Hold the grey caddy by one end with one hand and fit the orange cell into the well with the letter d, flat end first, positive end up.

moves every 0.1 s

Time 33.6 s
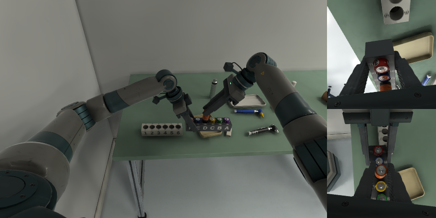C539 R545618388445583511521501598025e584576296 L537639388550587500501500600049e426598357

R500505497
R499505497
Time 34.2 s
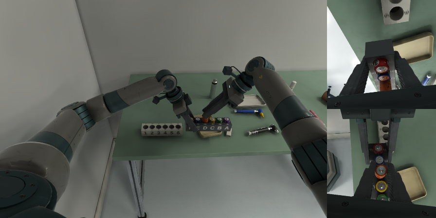C539 R545622388445583511521501598025e584578296 L537639388550587500501500600049e426598357

R500504497
R500504497
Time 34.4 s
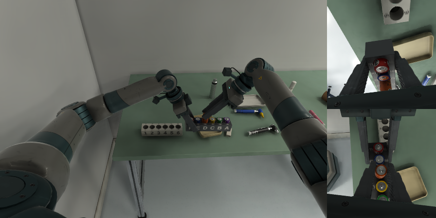C539 R545623388445583511521501598025e584578295 L537639388550587500501500600049e426598357

R500504497
R500505497
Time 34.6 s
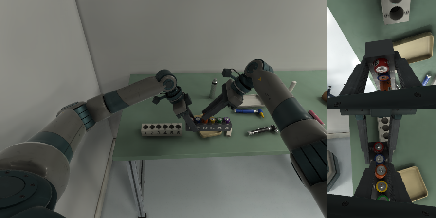C539 R545624388445583511521501598025e583579295 L537639388550587500501500600049e426598357

R500505498
R500505497
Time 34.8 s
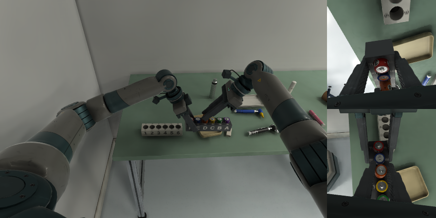C539 R545625388445583511521501598025e583579295 L537639388550587500501500600049e426598357

R500505497
R500505497500500500500
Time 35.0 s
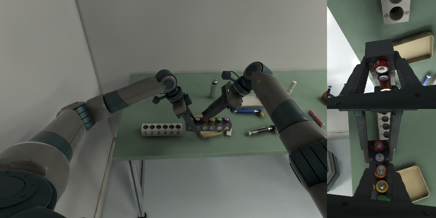C539 R545626388445583511521501598025e583580295 L537639388550587500501500600049e426598357

R500504497
R500504497
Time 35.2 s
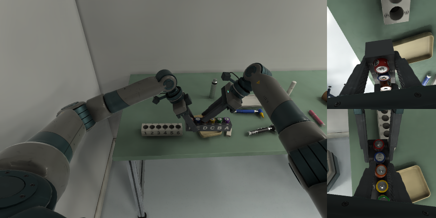C539 R545627388445583511521501598025e583580295 L537639388550587500501500600049e426598357

R500504497
R500505497
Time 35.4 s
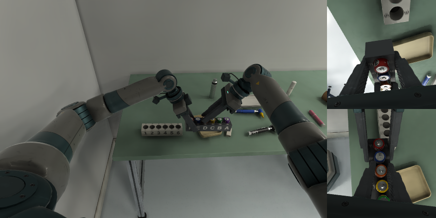C539 R545629388445583511521501598025e583580295 L537639388550587500501500600049e426598357

R500503497
R500502497
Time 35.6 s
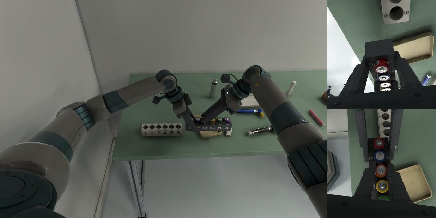C539 R545629388445583511521501598025e582580295 L537639388550587500501500600049e426598357

hold
hold
hold
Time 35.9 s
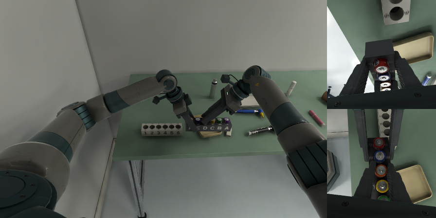C539 R545630388445583511521501598025e582581295 L537639388549587500501500600049e426598357

R500499497500500500519
hold
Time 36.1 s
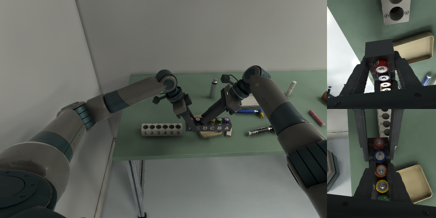C539 R545630388445583511521502598036e582581295 L537639388549587500501500600049e426598357

hold
hold
R500496497
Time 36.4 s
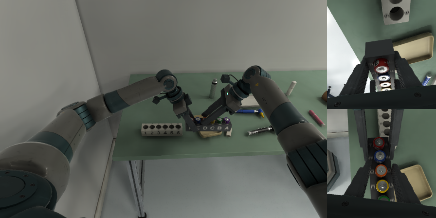C539 R545630388445583511521502598044e582580295 L537639388549587500500500600049e426598357

R502487497
R507476496
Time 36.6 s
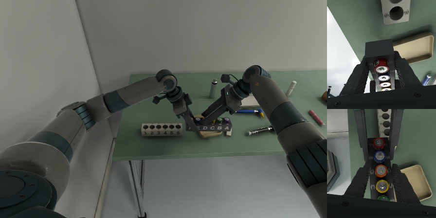C539 R545629388445583511521502598044e582580295 L537639388550587500501500600049e426598357

R521466493
R536462489
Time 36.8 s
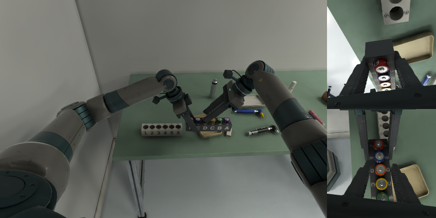C539 R547624388445583511521502598044e585578295 L537639388550587500501500600049e427598357

R549462487 L499497502500496499500
R553466486 L498497506500492499500
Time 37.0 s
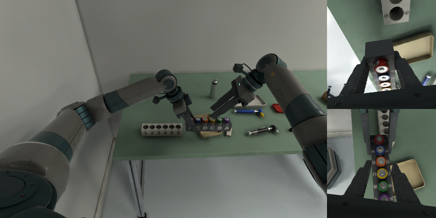C539 R555617386445583511521501598044e590575294 L537639388550587500500500600049e426598357

R547474488 L497497511500486499500
R535480490 L495497515500482498500
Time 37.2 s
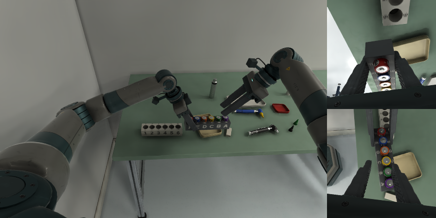C539 R564612385445583511521501598044e594571293 L536639390549587504492500600049e426599357

R520488493500500500500 L494496517500480498500
L493496519501479498500
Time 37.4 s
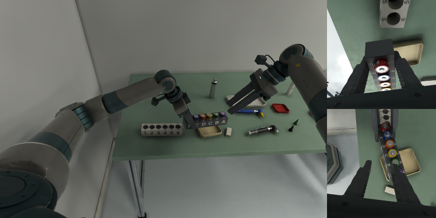C539 R569610384445582511521501598044e596569292 L535639393549587509480501598049e425599356

L494496519501479499500
L494496518501479499500
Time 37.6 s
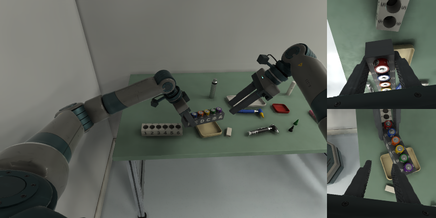C539 R569610384445583511521502598044e596569292 L534639397547587516468500595049e425599356

R500498497 L494496518500479499500
L493496518500479499500
